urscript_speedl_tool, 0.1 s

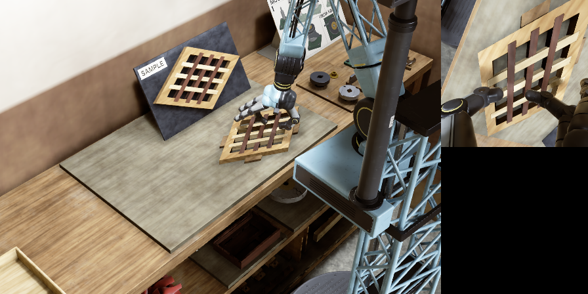R 187 1380 1776, -12 99 7, -96 -13 24, 39, tips 0 -32 159, 30 124 157, 0 30 160, -30 121 160. Camera 1450, 0 64 77, 100 0 0

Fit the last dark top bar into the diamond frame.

speedl(in_tool([0.021, 0.040, -0.084, 0.17, 0.05, 0.00]), a=5)
rq_move(178)
set_thumb([0.000, 0.000, 0.000])
set_index([0.000, 0.000, 0.000])
set_middle([0.000, 0.000, 0.000])
set_ring([0.000, 0.000, 0.000])
